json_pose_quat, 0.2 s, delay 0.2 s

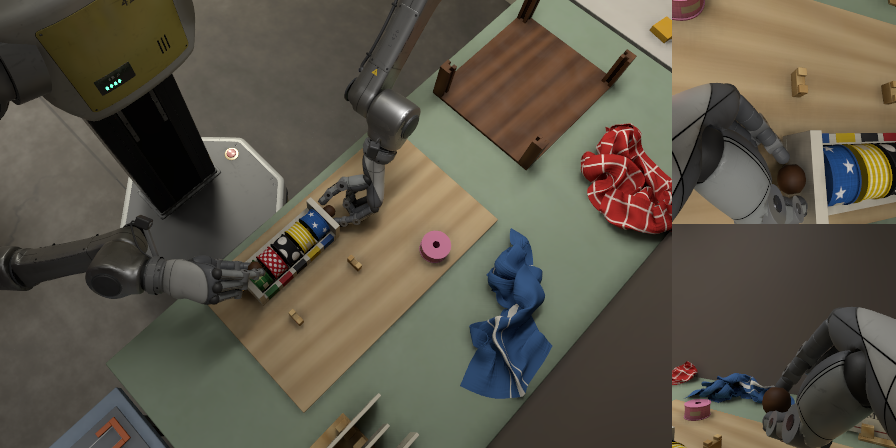R 510 -86 153, 37 75 -55, 76 9 64, 10, tips 15 32 134, 17 67 135, 7 48 68, -12 47 60. L 497 122 55, -41 -77 -49, -77 -1 64, 21, tips 14 -25 134, 16 -76 136, 7 -47 80, -11 -43 71. Base. Camera 798 -164 1093, -25 24 -94, 69 72 0
{"right": {"position": [0.510, -0.086, 0.153], "rotation": [0.056, -0.484, -0.735, -0.471], "gripper": 0.010, "thumb": [0.015, 0.032, 0.134], "index": [0.017, 0.067, 0.135], "middle": [0.007, 0.048, 0.068], "ring": [-0.012, 0.047, 0.060]}, "left": {"position": [0.497, 0.122, 0.055], "rotation": [0.500, 0.706, -0.497, 0.062], "gripper": 0.021, "thumb": [0.014, -0.025, 0.134], "index": [0.016, -0.076, 0.136], "middle": [0.007, -0.047, 0.080], "ring": [-0.011, -0.043, 0.071]}, "base": [0.000, 0.000, 0.000]}

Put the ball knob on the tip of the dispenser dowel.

{"right": {"position": [0.493, -0.138, 0.077], "rotation": [0.075, -0.506, -0.705, -0.492], "gripper": 0.000, "thumb": [0.017, 0.053, 0.126], "index": [0.021, 0.046, 0.128]}, "left": {"thumb": [0.014, -0.025, 0.135]}}
